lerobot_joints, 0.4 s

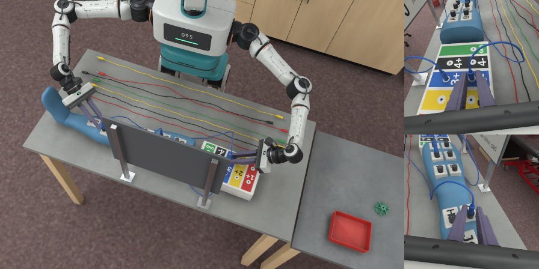R joints 88 72 -95 95 -48 46 -59, 543 -245 123, 37 71 -60, 89 -46 0, 20. L joints 68 61 -67 62 -49 88 -90, 517 322 96, 4 -79 -61, -100 -4 0, 19. Torso joints 315. Base. Camera 1198 262 1449, -48 -6 -87, -26 96 8
{"right_j1.pos": 88.1, "right_j2.pos": 71.8, "right_j3.pos": -94.9, "right_j4.pos": 95.3, "right_j5.pos": -47.6, "right_j6.pos": 46.4, "right_j7.pos": -58.9, "right_grip.pos": 15, "left_j1.pos": 68.4, "left_j2.pos": 60.9, "left_j3.pos": -66.8, "left_j4.pos": 62.4, "left_j5.pos": -48.8, "left_j6.pos": 87.7, "left_j7.pos": -89.8, "left_grip.pos": 15, "t1.pos": 314.5, "forward.pos": 0.0, "left.pos": 0.0, "turn_left.pos": 0.0}

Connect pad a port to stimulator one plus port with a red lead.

{"right_j1.pos": 99.9, "right_j2.pos": 72.5, "right_j3.pos": -93.5, "right_j4.pos": 94.4, "right_j5.pos": -57.0, "right_j6.pos": 63.9, "right_j7.pos": -49.1, "right_grip.pos": 15, "left_j1.pos": 78.7, "left_j2.pos": 62.6, "left_j3.pos": -67.8, "left_j4.pos": 63.7, "left_j5.pos": -58.1, "left_j6.pos": 95.1, "left_j7.pos": -83.6, "left_grip.pos": 15, "t1.pos": 318.2, "forward.pos": 0.0, "left.pos": 0.0, "turn_left.pos": 0.0}
